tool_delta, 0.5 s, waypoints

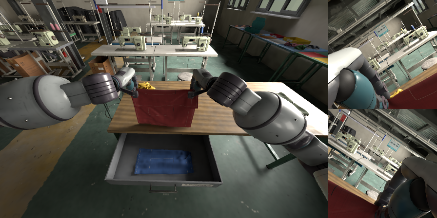R 158 331 488, -2 87 50, -3 -50 87, 0, tips 21 45 154, 30 62 155, 4 59 154. L -157 327 496, 4 86 51, -7 51 -86, 0, tips 19 -49 153, 29 -63 155, 3 -60 154. Base. Head 0 45. Camera 1472, 0 71 71, 100 0 0

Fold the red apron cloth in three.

R498533542502500500500t506542481i498474487m503490494 L496472551498500500501t508463482i499525488m503511494 B500500500
